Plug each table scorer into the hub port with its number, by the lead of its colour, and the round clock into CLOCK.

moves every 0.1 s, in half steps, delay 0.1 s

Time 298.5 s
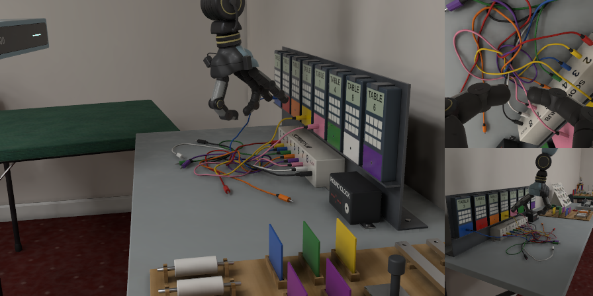C516 R507570566513599504581487558020t500477658i530624657m500520660r470624657e443401544

R519502373500542508500e501514439
R524510378501540506500e508524442
R528526389501538506500
R535548424501532504500
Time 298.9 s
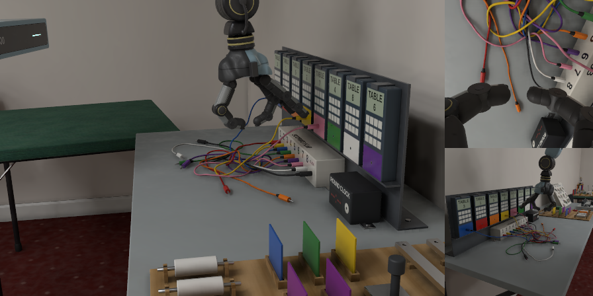C516 R512571539509600501595492531020t500477658i530624657m500520660r470624657e444404531

R539568463501522504500
R540580492500514502500
R538582504498510500500
R531570507498508500500
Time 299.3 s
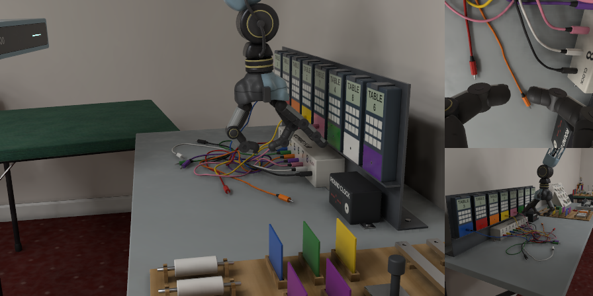C516 R519584529505600501599495513020t500477658i530624657m500520660r470624657e452418525

R523550507500506500500
R512530502i500498502
Ri500498503
Ri500497504
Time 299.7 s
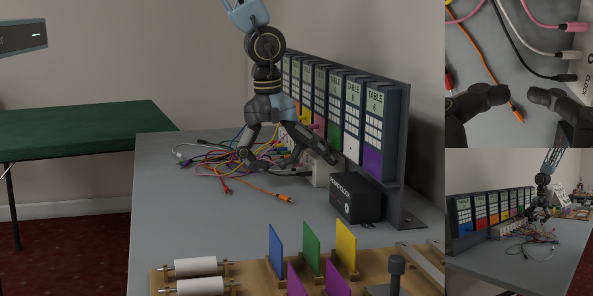C516 R524593529509600502599491509020t500477658i530630651m500520660r470624657e457426526

Ri500495505
R500510500i500492508
R499512484i500487513
R499518465i500487513
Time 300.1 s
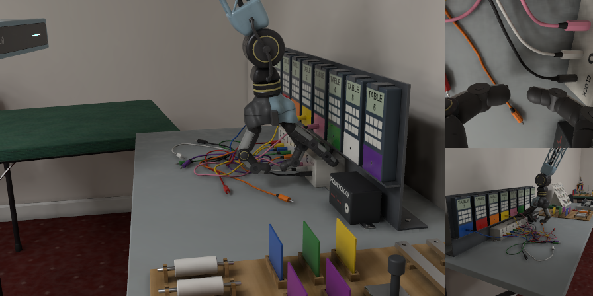C516 R525594529510600502599490509020t500477658i530632649m500520660r470624657e457426525

R499524436i500486513
R497532420i500484515
R496538432
R493546458i500481518
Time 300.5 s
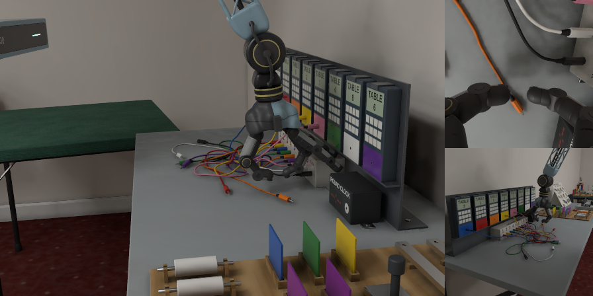C516 R526595520511599502599488512020t500477658i530636646m500520660r470624657e456429518

R492552480i500479520
R502534500i500495504
R500512502i500505496
Ri500507494
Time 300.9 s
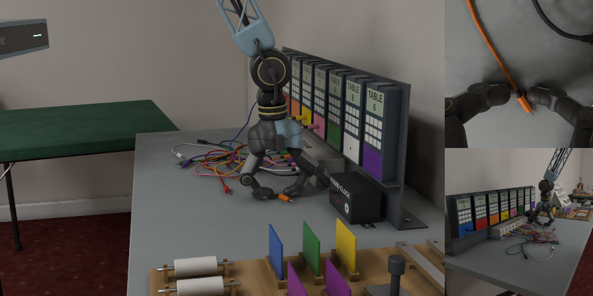C516 R525603514506600501599494509020t500477657i530617663m500520660r470625657e458436516

Ri500506495
Rt500499502
Rt500500502m500498500
Rt500504501m500495500
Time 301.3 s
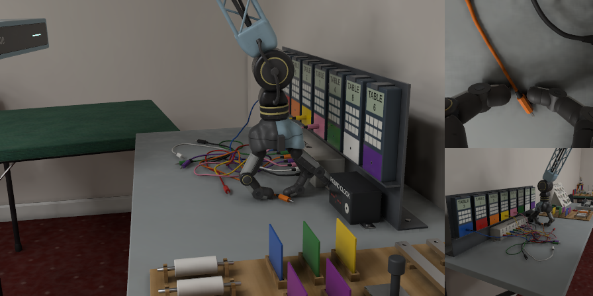C516 R525604514505600500600495508019t500478657i530625657m500520660r470625657e459437517

hold
R500502500m500495500
Rt500503501m500495500
Rm500495500
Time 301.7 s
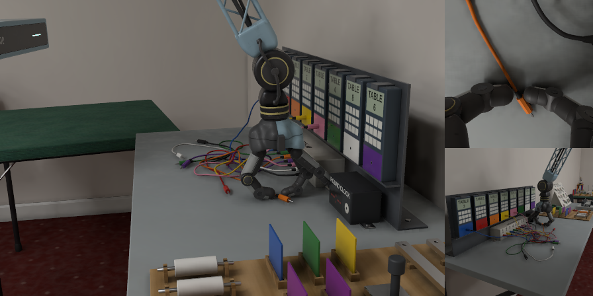C516 R524604514504600500600496508011t500481657i530625657m500516660r470625657e459437517

Rt500503501m500495500
Rt500500501m500500499
Rt500505497i500498502m500490494r500497503
R500500500t500511493i500495505m500481487r500493506
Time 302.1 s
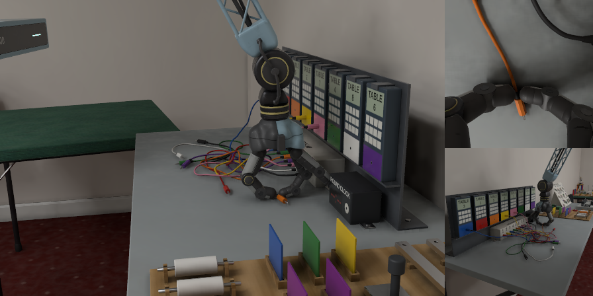C516 R524603514504600500600496508004t500483657i530625657m500511660r470625657e459437517

R500496500t500510494i500492506m500483490
R498488500501500496500t500509496i500493506m500486492r500493506
R498482502t500509496i500493506m500485492r500492506
R498472502499500494500t500510495i500492506m500484490
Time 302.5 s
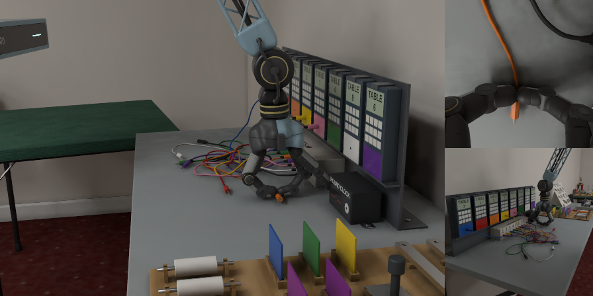C516 R525603514505600500599495508000t500486656i530618663m500507658r470618663e459436517

R500464502500500490500t500511494i500497502m500483489r500497502
R497464503500500490500t500512494i500499501m500482489r500496502
R497472503502500492500i500498501m500481488r500495503
R499484504501500494500t500513493m500480487r500495503
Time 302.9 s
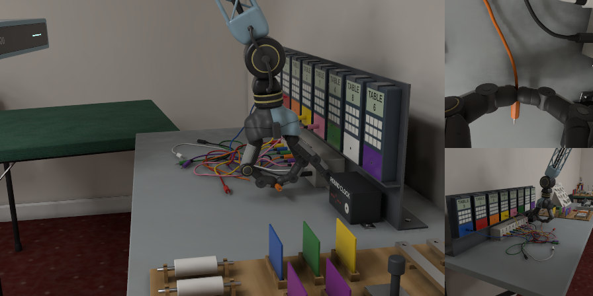C516 R524596514511599500599489508000t500486657i530613667m500507659r470612667e455429517

Rt500514492i500498501m500479486r500494504
Ri500496502m500478485r500494503
Rt500515491i500495503m500477484
Ri500494503m500476483r500496502
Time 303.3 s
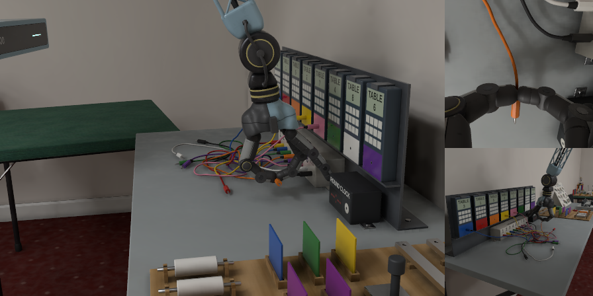C516 R524594515514599501599486508000t500487658i530609669m500507660r470605671e454426517

Rt500516490i500494503m500475482
R496490499500498500500
R490474498500494500500t500517489i500496502m500474481r500498501
R478444497500488500500i500497502m500473480r500498501
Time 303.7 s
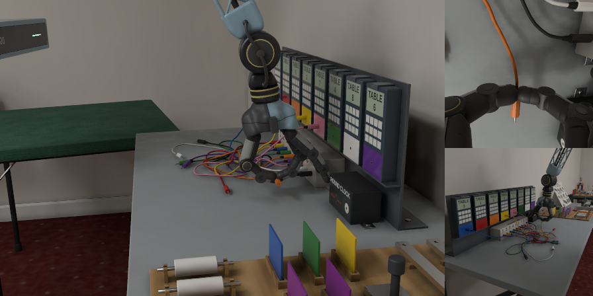C516 R524594515514599501599486509000t500487658i530602673m500507660r470601673e454426516

R464412496500482498500t500518488i500497502m500472479r500497501
R458400516501472496500
R457412550503458497500t500519487i500497501m500471477r500498501
R463442586503448497500
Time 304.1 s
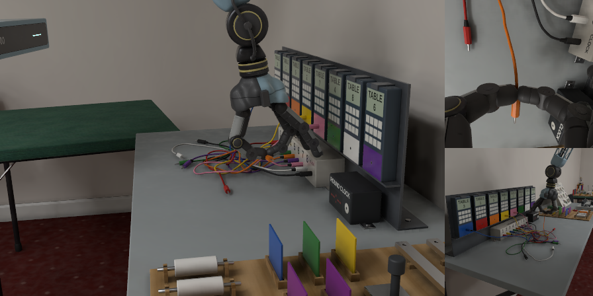C516 R518578515516599503596484522000t500487658i530599675m500507661r470598674e444412513

R472474611503444497500t500520486i500497501m500470476r500498501
R479494626503444497500
R480502631505444497500
R481502629505444497500e510514500
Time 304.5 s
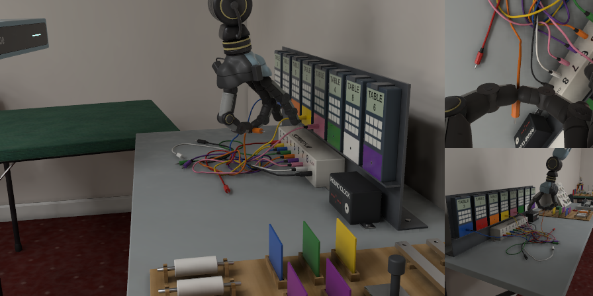C516 R512570537516598510581481556000t500487658i530596676m500507661r470596675e439405515

R482500625507444497500r500498501e515520497
R484500625507444497500e518522500
R484500625507446497500e522528501
R481502627506446499500e526534501
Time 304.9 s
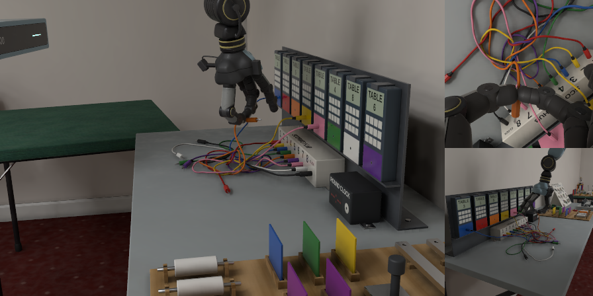C516 R508570563512597519551477583000t500487658i530596676m500507661r470595676e442408517

R482500625506444499500
R490500625508444500500
R503502619508448500500
R526508598506456501500
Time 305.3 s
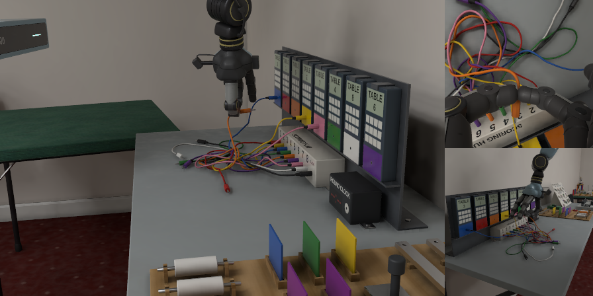C516 R504571590504596527514473595000t500487658i530595676m500507661r470595676e448416518

R553512569504468501500
R575514541504480499500
R588514521504486499500
R581514513502490500500
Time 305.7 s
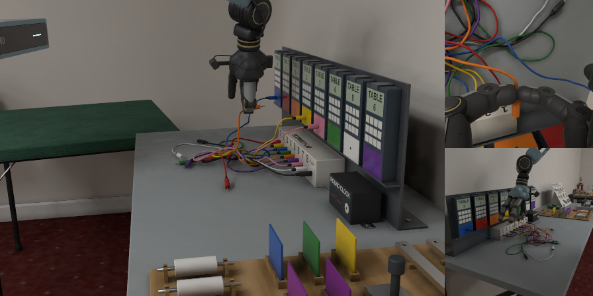C516 R514573606496596529490470595000t500487658i530595676m500507661r470595676e457430521

R565512510502494500500
R540508506
R518502500500500498500
hold
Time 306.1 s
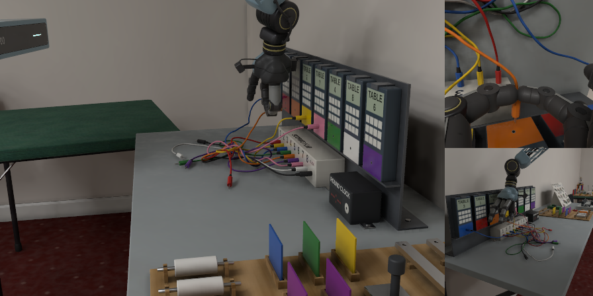C516 R528575608494595530485469594000t500487658i530595676m500507661r470595676e463442523

hold
R498500502500500498500
hold
hold
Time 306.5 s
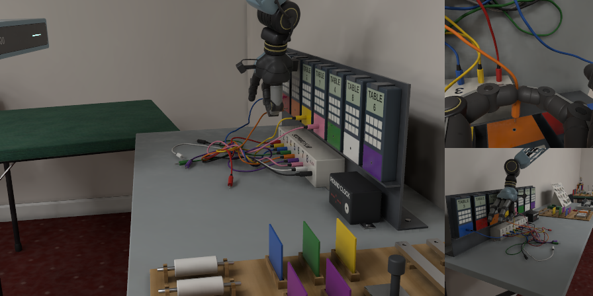C516 R528575608494595530485469594000t500487658i530595676m500507661r470595676e463442523

R510500500
R518500502
R522502503
R520502504
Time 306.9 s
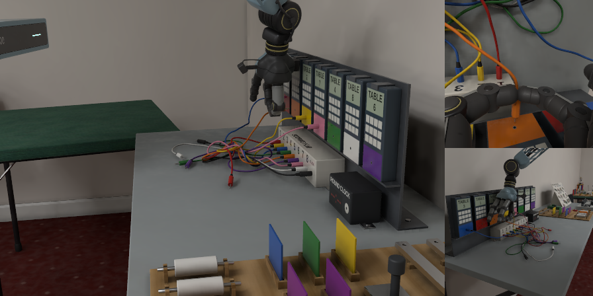C516 R530575608495595530485469594000t500487658i530595676m500507661r470595676e463443523

R516504503
R512506502
R512508502
R509508504
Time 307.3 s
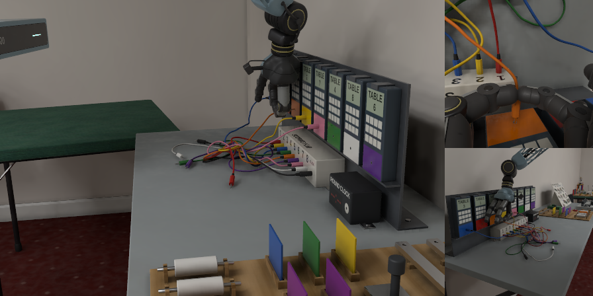C516 R533576609495595530485469594000t500487658i530595676m500507661r470595676e464445525

R507504504
R508500502
R510496500500500500500
R510494500501500496500
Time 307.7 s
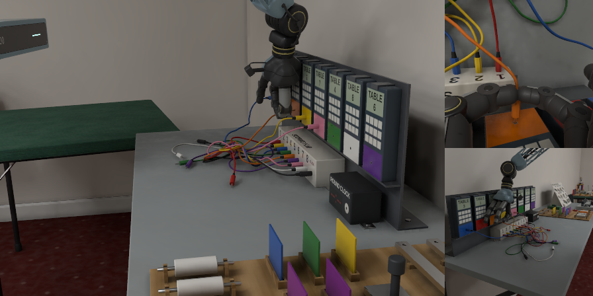C516 R534577609496595531485469594000t500487658i530595676m500507661r470595676e465446525

R510490500501500496500
R513488499501500494500
R513488499501502494500
R511488498501502494500
